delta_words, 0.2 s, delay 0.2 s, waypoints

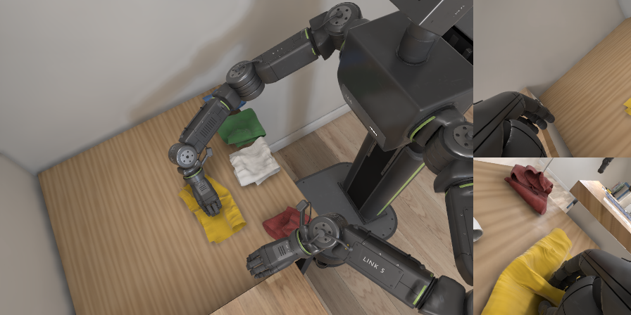R -160 970 379, 2 100 -2, 55 -3 -84, 20, tips 14 33 101, 17 62 105, 3 70 104, -11 74 102, -22 72 93. L -2 826 171, -25 97 -1, 90 24 35, 68, tips 12 1 105, 18 -79 105, 3 -80 105, -11 -80 102, -23 -80 90. Base. Camera 1802, -8 87 48, 100 9 0

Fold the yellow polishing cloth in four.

R down 3 tipaway 0 close 7t499496502i500492499m500487500r500482500l499484499 L left 1 tipaway 0 open 1t500500500i500500500m500500500r500500500l500499499 B500500500
